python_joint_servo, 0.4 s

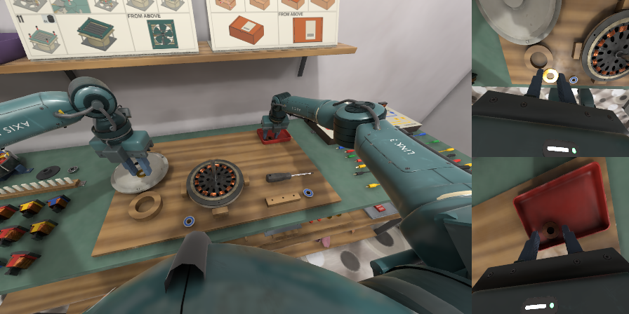R joints 84 24 -107 35 -82 60 -160, 683 -319 49, 27 -4 -96, -14 -99 0, 45. L joints 92 44 -87 106 -87 94 -130, 447 179 182, 0 0 -100, -21 -98 0, 28. Torso joints 385. Base. Camera 109 -18 517, 70 -16 -70, -22 -98 0
right.servo_j([1.469, 0.427, -1.871, 0.611, -1.437, 1.040, -2.800])
right.gripper.move(0.045)
left.servo_j([1.610, 0.775, -1.526, 1.844, -1.527, 1.635, -2.277])
left.gripper.move(0.028)
torso.move(0.385)
base.move(0.000, 0.000, 0.000)

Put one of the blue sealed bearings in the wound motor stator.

right.servo_j([1.616, 0.668, -1.975, 1.105, -1.511, 1.076, -2.420])
right.gripper.move(0.050)
left.servo_j([1.608, 0.775, -1.527, 1.845, -1.529, 1.633, -2.277])
left.gripper.move(0.020)
torso.move(0.387)
